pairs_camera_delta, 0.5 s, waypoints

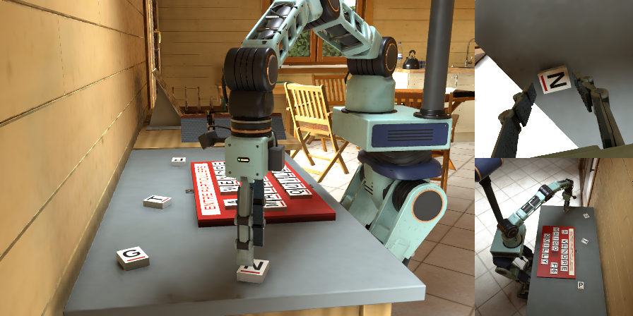R 23 140 764, 1 97 23, 27 -23 94, 66. Base. Camera 359, 0 -97 -23

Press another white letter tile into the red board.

position x=+1 y=+16 z=+5 | base forward=+0 left=+0 turn_left=+0.0
